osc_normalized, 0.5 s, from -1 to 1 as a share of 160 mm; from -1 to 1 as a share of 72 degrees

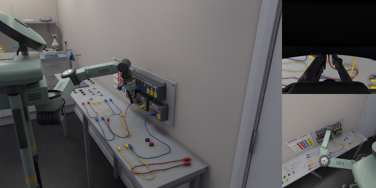R 733 136 141, 27 3 -96, 10 -100 0, 14. Base. Camera 212 -1123 678, 39 86 -34, 91 -41 1

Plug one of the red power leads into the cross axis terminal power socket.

[-0.003, 0.001, 0.005, 0.000, 0.003, 0.000, 0.53, -0.002, 0.000, 0.000]
